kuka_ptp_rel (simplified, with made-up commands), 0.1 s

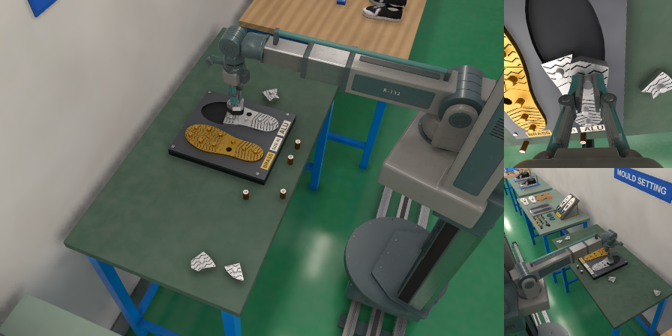R joints -16 92 99 99 0 -92 10, 682 178 943, 0 0 -100, 10 -99 0, 13. Torso joints 659. Base. Camera -13 1063 2009, 36 -50 -79, -82 -58 -1

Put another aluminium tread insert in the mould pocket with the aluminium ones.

PTP_REL {A1 -0.01, A2 -0.54, A3 -0.1, A4 -0.1, A5 -0.04, A6 0.54, A7 -0.52}
GRIP(0.2)
